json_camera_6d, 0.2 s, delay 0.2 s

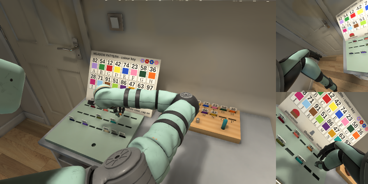R -86 100 809, 6 80 60, 40 -57 72, 13, tips 13 26 105, 20 52 105, 6 52 105. L -438 -5 546, 5 81 59, 36 54 -76, 81, tips 13 10 103, 18 -89 104, 3 -90 105. Base. Camera 639, -5 -80 -59
{"right": {"position": [-0.086, 0.100, 0.809], "rotation": [-0.914, -0.198, 0.354, 0.401, -0.566, 0.720], "gripper": 0.013, "thumb": [0.013, 0.026, 0.105], "index": [0.020, 0.052, 0.105], "middle": [0.006, 0.052, 0.105]}, "left": {"position": [-0.438, -0.005, 0.546], "rotation": [0.930, -0.253, 0.267, 0.364, 0.536, -0.762], "gripper": 0.081, "thumb": [0.013, 0.010, 0.103], "index": [0.018, -0.089, 0.104], "middle": [0.003, -0.090, 0.105]}, "base": [0.000, 0.000, 0.000]}

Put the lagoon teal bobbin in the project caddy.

{"right": {"position": [-0.124, 0.114, 0.822], "rotation": [-0.917, -0.192, 0.350, 0.395, -0.563, 0.726], "gripper": 0.014, "thumb": [0.013, 0.026, 0.105], "index": [0.020, 0.052, 0.105], "middle": [0.006, 0.052, 0.105]}, "left": {"position": [-0.438, -0.005, 0.546], "rotation": [0.930, -0.253, 0.266, 0.364, 0.536, -0.762], "gripper": 0.081, "thumb": [0.013, 0.010, 0.103], "index": [0.018, -0.089, 0.104], "middle": [0.003, -0.090, 0.105]}, "base": [0.000, 0.000, 0.000]}
